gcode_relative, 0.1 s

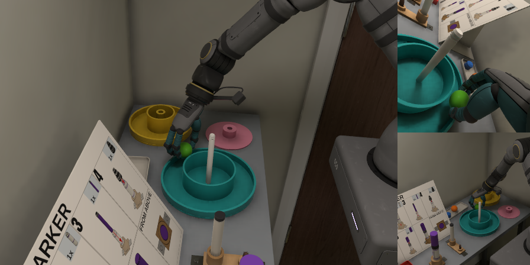R 500 -88 56, 0 0 -100, 64 77 0, 32, tips 13 16 104, 17 61 105, 3 61 105. Base. Camera 442 597 593, 3 -81 -58, -100 -8 5

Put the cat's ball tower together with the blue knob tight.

G91 G1 X-0.1 Y0.3 Z-4.2 A0.0 B0.0 C0.0 S17.2
